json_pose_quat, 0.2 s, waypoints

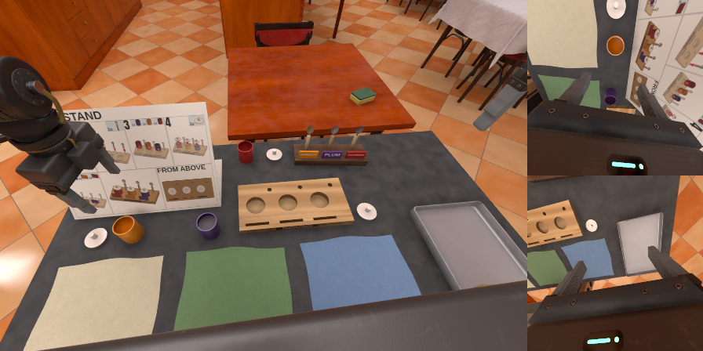R 365 -462 354, 0 0 -100, 0 -100 0, 110. L 403 281 229, 0 0 -100, 98 -20 0, 83. Base. Head -7 53. Camera 124 -9 585, 60 -7 -80, -12 -99 0
{"right": {"position": [0.365, -0.462, 0.354], "rotation": [0.001, -1.000, 0.000, 0.000], "gripper": 0.110}, "left": {"position": [0.403, 0.281, 0.229], "rotation": [0.003, 0.775, 0.632, 0.000], "gripper": 0.083}, "base": [0.000, 0.000, 0.000], "head": [-0.121, 0.919]}

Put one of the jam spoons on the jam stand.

{"left": {"position": [0.396, 0.302, 0.219], "rotation": [0.003, 0.746, 0.665, 0.000]}}
